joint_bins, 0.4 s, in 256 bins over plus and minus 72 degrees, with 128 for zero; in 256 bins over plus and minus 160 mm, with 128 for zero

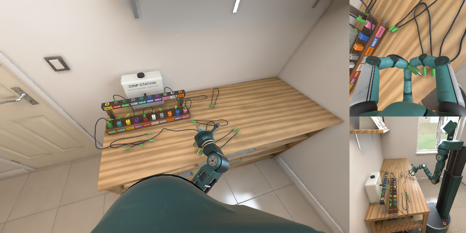R joints 59 -1 130 58 -73 123, 406 -249 111, 61 -19 -77, -79 -15 -59, 8, tips 0 -10 133, 12 7 137, -12 7 137. Torso joints 638. Base. Camera 104 -18 708, 62 -15 -77, -24 -97 0

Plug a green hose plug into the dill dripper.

141 140 105 148 139 108 1 128 128 128 128 128 128 128 128 128 128 128 128 128
